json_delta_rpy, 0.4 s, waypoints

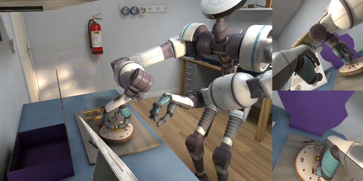R 790 -130 50, 1 1 -100, 68 -73 0, 7, tips 21 38 134, 29 75 136, 8 56 78. L 702 37 126, 81 -10 -58, -57 8 -82, 31, tips 21 -32 153, 30 -83 155, 6 -84 154. Base. Camera 1281 524 551, -64 -67 -37, -72 70 -2

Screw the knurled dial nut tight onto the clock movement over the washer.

{"right": {"position": {"x": 0.0, "y": -0.2, "z": -1.0}, "rotation": {"roll": -0.5, "pitch": 0.1, "yaw": -3.0}, "grip": 0.00, "thumb": {"thumb_x": 8.0, "thumb_y": 23.0, "thumb_z": -12.0}, "index": {"index_x": 1.4, "index_y": -21.5, "index_z": -13.1}, "middle": {"middle_x": 0.0, "middle_y": 0.0, "middle_z": -0.1}}, "left": {"position": {"x": 0.1, "y": 0.4, "z": -0.1}, "thumb": {"thumb_x": -0.2, "thumb_y": 0.0, "thumb_z": 0.0}, "index": {"index_x": 0.0, "index_y": -0.4, "index_z": -0.5}, "middle": {"middle_x": 0.0, "middle_y": -0.1, "middle_z": 0.6}}, "base": {"forward": 0.0, "left": 0.1, "turn_left": 0.0}}
